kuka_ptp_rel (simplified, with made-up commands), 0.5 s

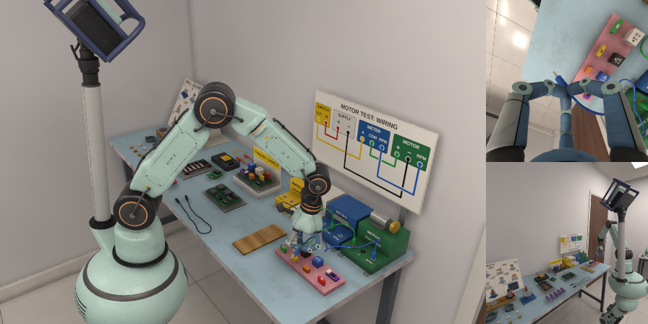R joints 36 28 102 5 53 -36, 373 -272 154, -10 8 -99, 99 -5 -11, 2, tips 0 -8 129, 10 3 132, -8 3 132. Torso joints 299. Base. Camera -311 -998 998, 48 73 -48, 83 -56 -2

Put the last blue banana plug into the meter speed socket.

PTP_REL {A1 -1.81, A2 -6.87, A3 7.04, A4 37.31, A5 -19.01, A6 -33.13}
GRIP(0.0)
SET_thumb({thumb_x 0.0, thumb_y 2.6, thumb_z -0.8})
SET_index({index_x -1.1, index_y -0.7, index_z 0.2})
SET_middle({middle_x 1.2, middle_y -0.7, middle_z 0.2})
